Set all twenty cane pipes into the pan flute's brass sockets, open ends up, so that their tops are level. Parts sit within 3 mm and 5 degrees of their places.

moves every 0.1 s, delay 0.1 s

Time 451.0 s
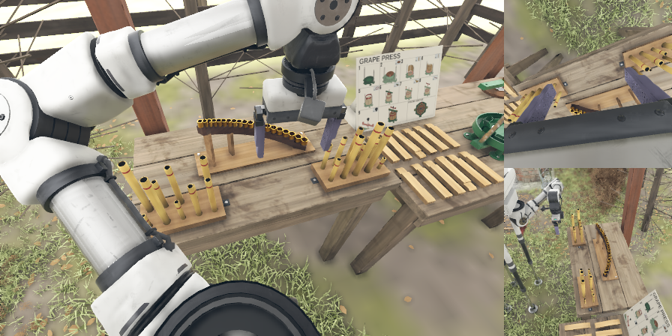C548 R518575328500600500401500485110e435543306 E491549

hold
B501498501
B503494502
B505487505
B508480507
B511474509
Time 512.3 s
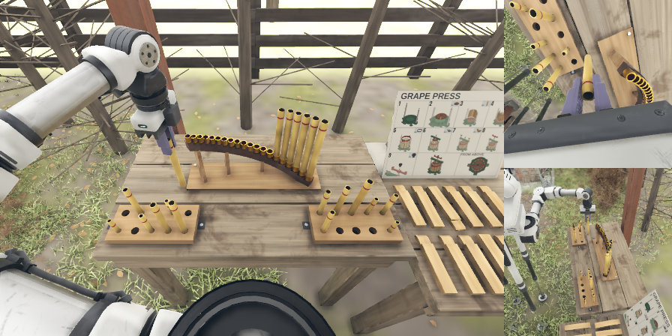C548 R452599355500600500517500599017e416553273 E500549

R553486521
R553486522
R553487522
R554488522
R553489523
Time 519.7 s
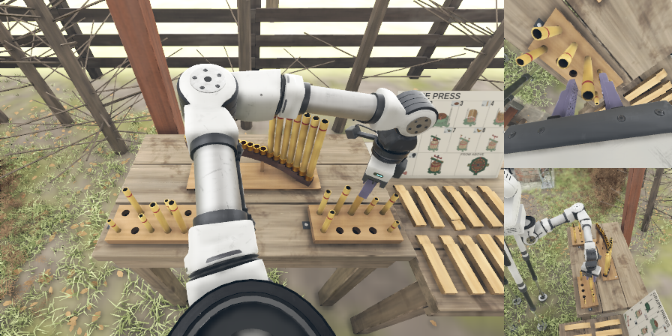C548 R572622340500600500552500585036e482552335 E500549

hold
hold
R500498500
R500487500500499500500
R499475502500498500500
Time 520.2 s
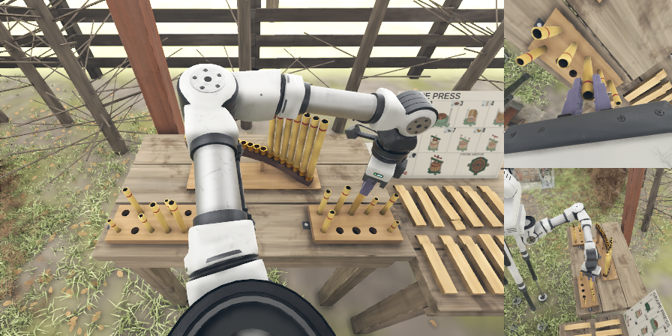C548 R572622340500600500552500585016e482552335 E500549

R493469509500496500500
R486469517500494500500
R476470523500493500500
R468472524500493500500
R460473522500493500500e468493487
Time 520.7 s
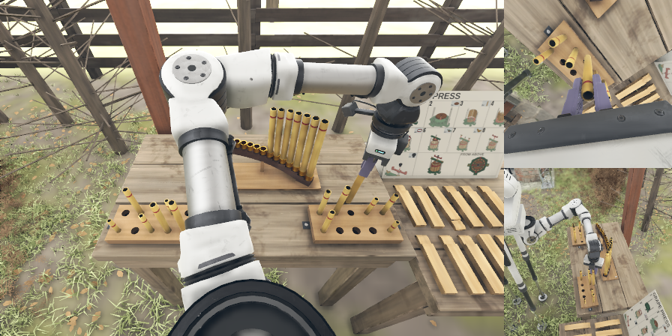C548 R567608346500600500545500589016e477546331 E500549

R454475520500492500500
R450477519500492501500
R449479519500493501500
R449481521500493500500
R448484523500493500500
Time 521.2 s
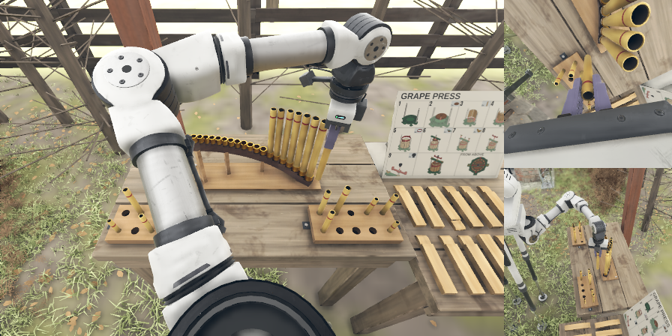C548 R544596357500600500533500594016e460542323 E500549

R448486525500492500500
R450488526500492501500e479501485
R452491528500493501500e484503489
R457494530500493500500e488505493
R464499531500493500500
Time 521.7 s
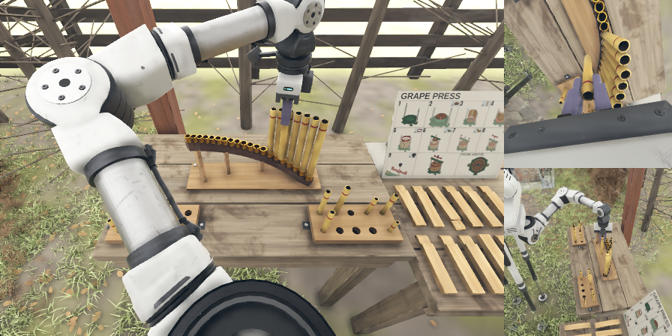C548 R518588369500600500520500598016e447542314 E500549

R473503531500493500500
R484507528501495501500
R494508523501497501500
R499506514
hold
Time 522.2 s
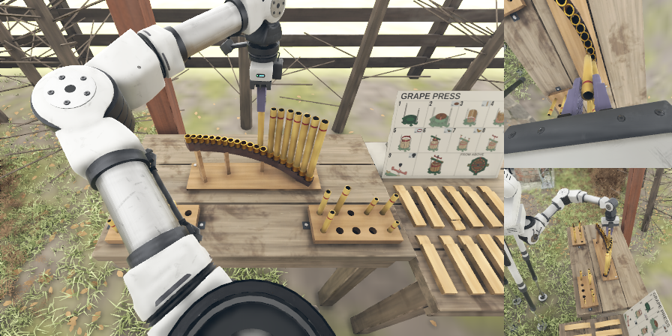C548 R506590384500600500510500599016e447544316 E500549

hold
hold
hold
R506503500
R511507500
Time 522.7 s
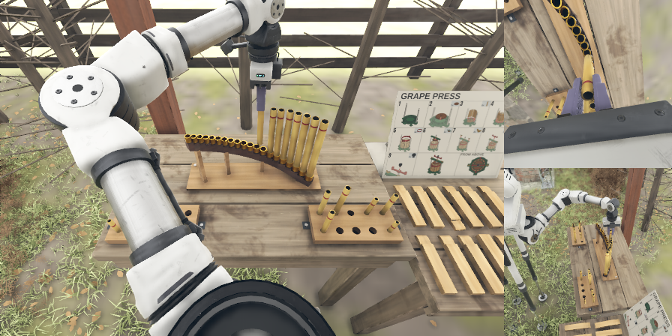C548 R505591385500600500510500599016e448545316 E500549

R510514500
R504518500
R500520500
R499519500
R500512500
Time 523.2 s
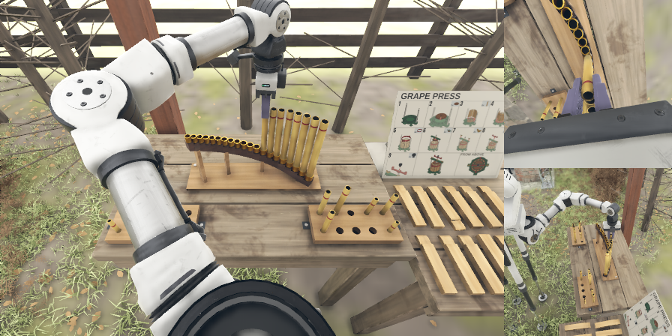C548 R509598385500600500510500599016e448547318 E500549

hold
R500501500
hold
R500501500500500500519
hold
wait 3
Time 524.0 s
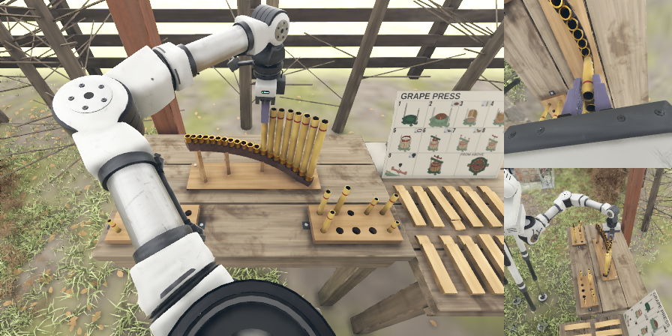C548 R509601385500600500510500599016e448549318 E500549

hold
R498500500
R489501500
R478503498
R470504490500499500500
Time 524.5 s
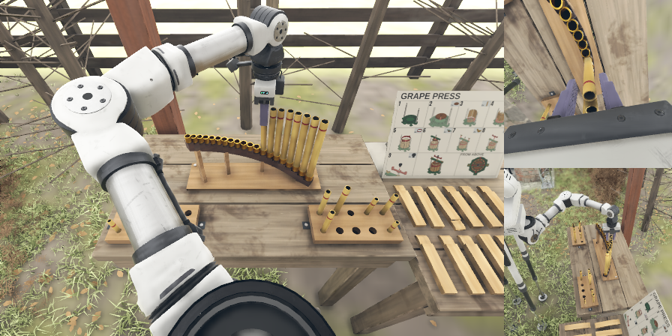C548 R507601385500600500510500599035e447549318 E500549

R467505480500498500500
R465506471
R464507465500499500500
R464507460500499500500e466504459
R464507457499498500500e467506456
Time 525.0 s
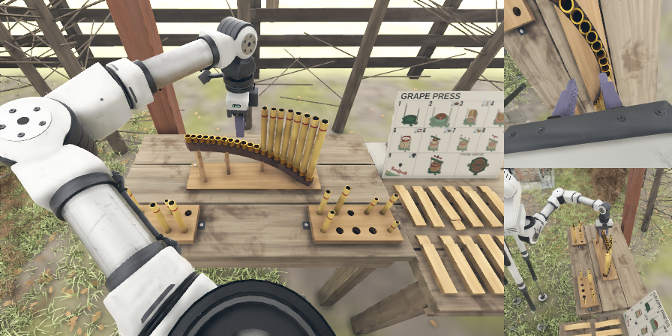C548 R490604374500600500508500600035e433549304 E500549

R464507456
R464508455499499500500
R464508454500499500500
R465507455
R466507456499498500500
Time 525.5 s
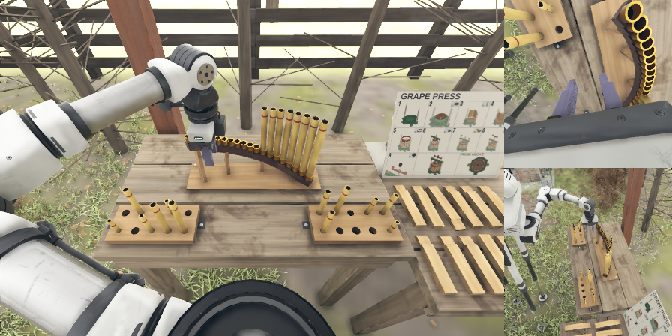C548 R472608352500600501506499600035e417552279 E500549

R468507458
R471506462499498501500
R474505466
R480504474
R486503482e498508475
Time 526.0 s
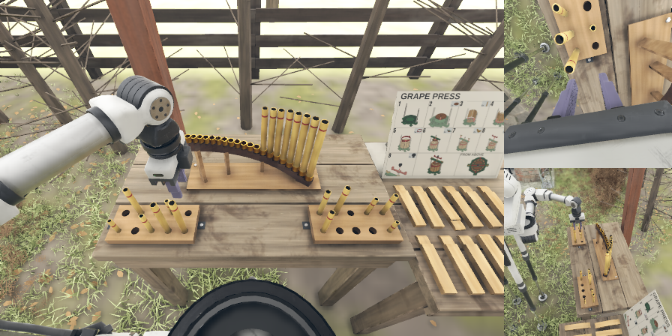C548 R456611331500600500503500600035e412555252 E500549

R493502491
R497501497
hold
hold
R500514500
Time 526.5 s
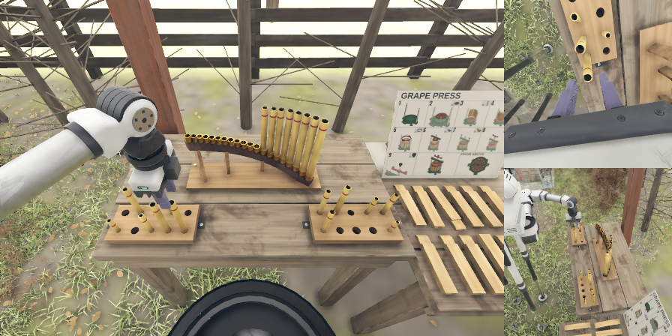C548 R452611326500600500503500600035e411556246 E500549

R500528499
R500533499
R500526500
R500515500
hold
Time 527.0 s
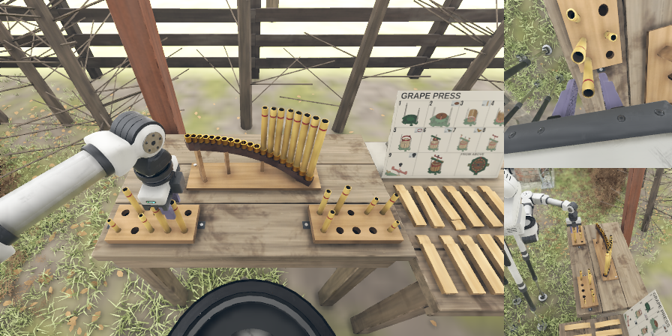C548 R453623326500600500503500600035e410561246 E500549

hold
R500500501500500500465
hold
R500500500
hold
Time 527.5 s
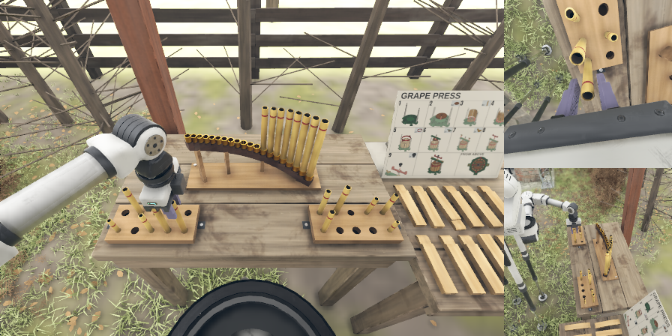C548 R453624326500600500503500600021e410562246 E500549

hold
hold
R500498500
R500487500
R501475501
R508470509
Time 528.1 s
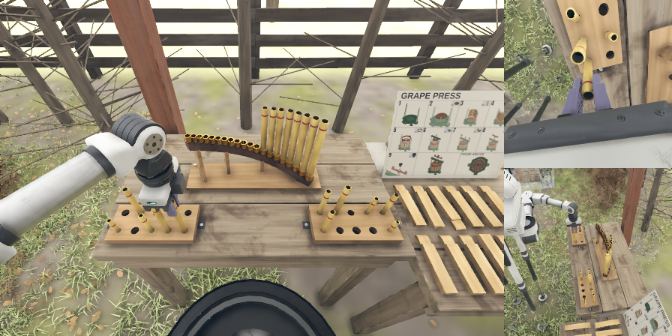C548 R453622326500600500503500600016e410561246 E500549

R518471519
R527473528
R532474534e507486548
R535477538
R537479540
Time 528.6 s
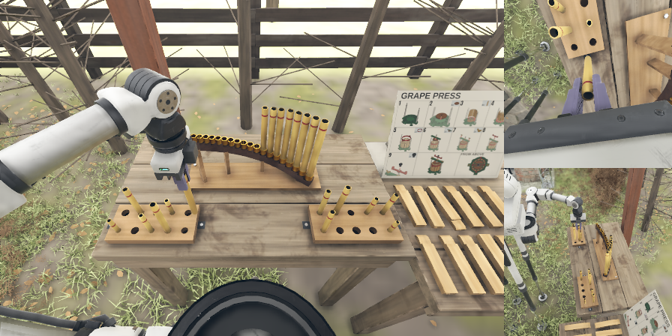C548 R462608336500600499503501600016e413553261 E500549

R538480541
R539481541501500499500
R538482541
R537483542
R536484543
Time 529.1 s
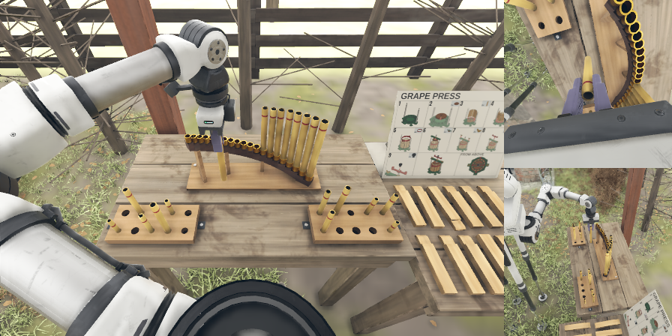C548 R481598357500600499503501600016e424545288 E500549

R535485543
R531488541
R526491539e531501534
R517496533
R509500526
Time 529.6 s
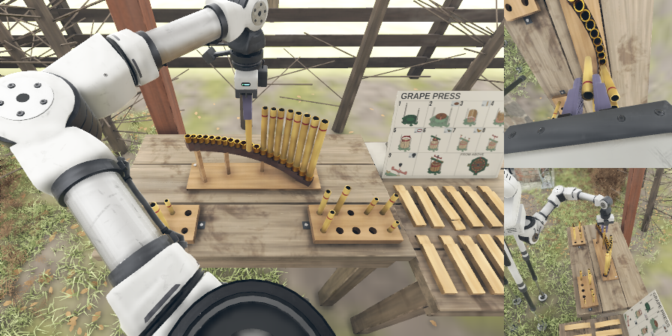C548 R498591378500600499503501600016e441542309 E500549

R502501515
hold
hold
hold
hold
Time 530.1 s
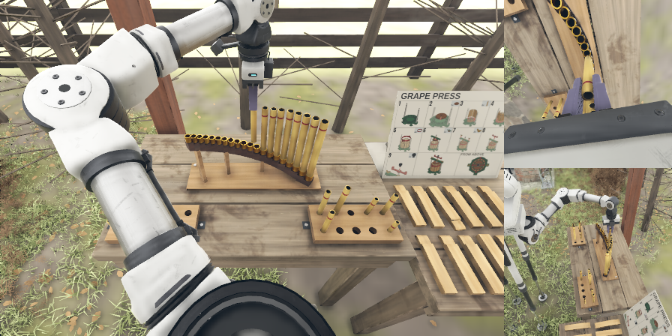C548 R500591385500600500503500600016e446543314 E500549

R505504500
R509508500
R508514500
R503518500
R500520500
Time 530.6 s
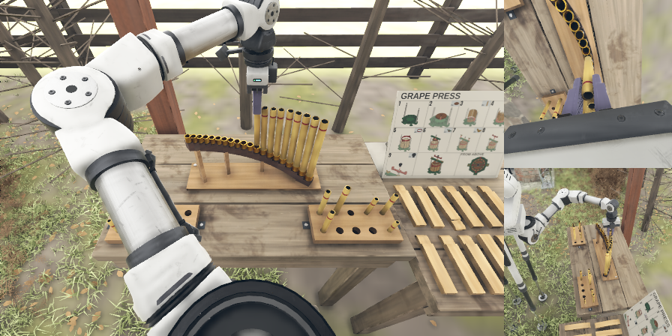C548 R503594385500600500503500600016e446544315 E500549

R500519500
R500512500
hold
hold
R500501500500500500519
hold
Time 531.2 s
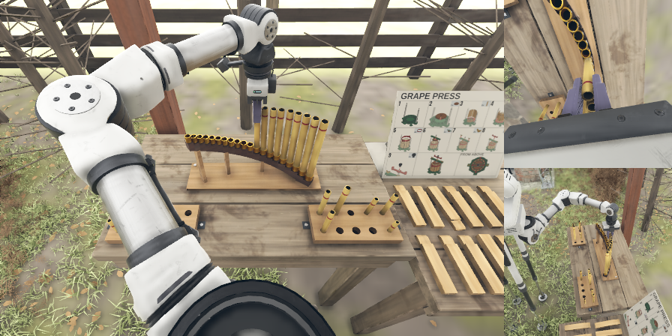C548 R503601385500600500503500600016e445547316 E500549

hold
hold
hold
hold
R493501500
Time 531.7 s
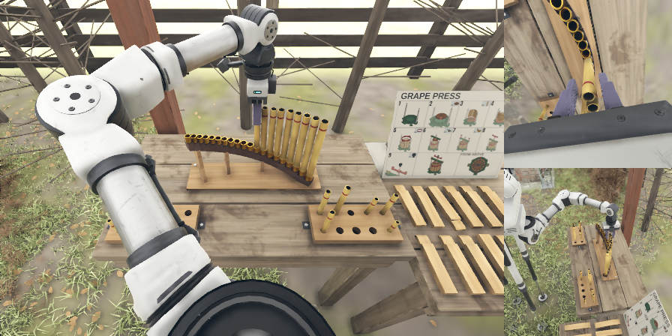C548 R503601385500600500503500600035e445547316 E500549

R482503499
R471505492500499500500
R465506482
R462507473500499500500
R461508466500498500500
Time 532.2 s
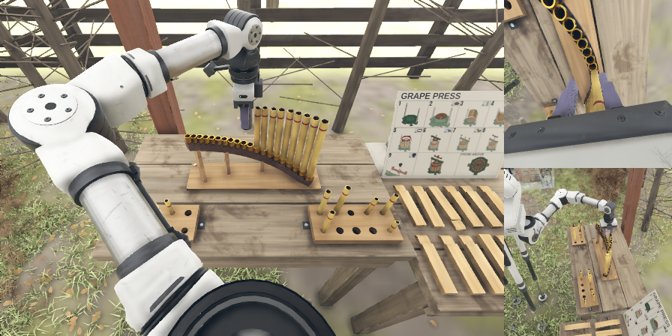C548 R493603382500600500502500600035e438548309 E500549

R460508462e466506458
R460508459e468506454
R460508457499499500500
R461508456
R461508456499498500500
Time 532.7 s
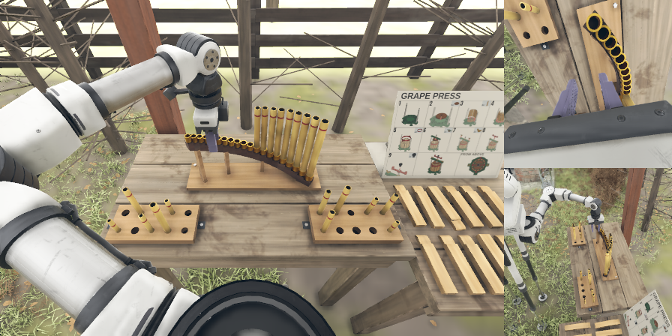C548 R473607363500600500500500600035e422550287 E500549

R461509456
R462509457
R463508458500499500500
R465507460500498500500
R468506463
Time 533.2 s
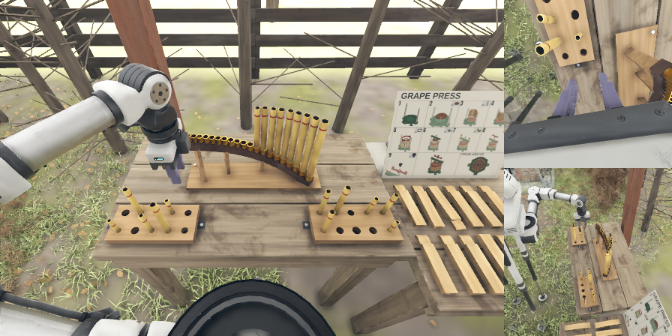C548 R453611340500600500498500600035e413552259 E500549

R474505470499499501500e498508462
R481504478
R489503487
R495502494
hold
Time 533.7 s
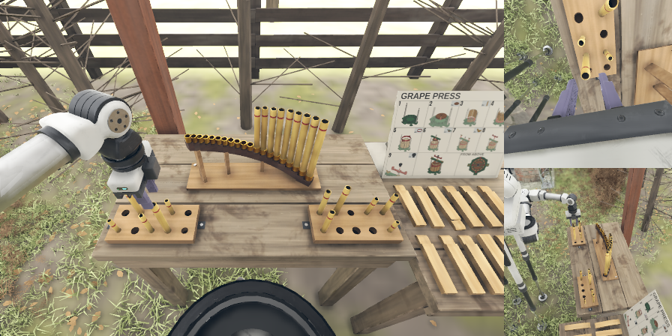C548 R442613327500600500496500600035e412556241 E500549

R500500500
hold
R500508500
R500524500
R501533500
R501531500
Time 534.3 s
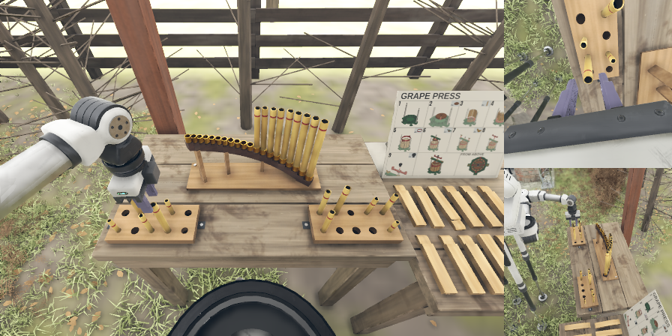C548 R441617326500600500496500600035e411558240 E500549

R500521500
hold
R500502500
hold
R500500500500500500465
hold
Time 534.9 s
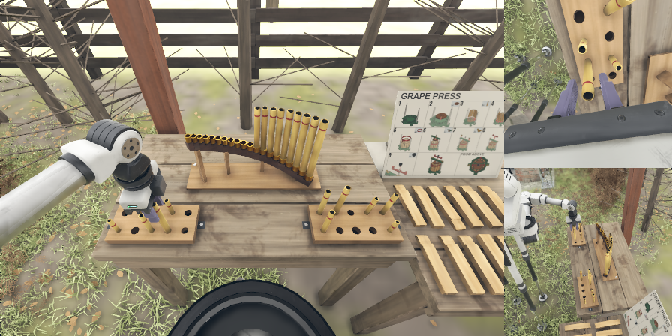C548 R441627326500600500496500600035e411562241 E500549

hold
hold
hold
hold
R500492500
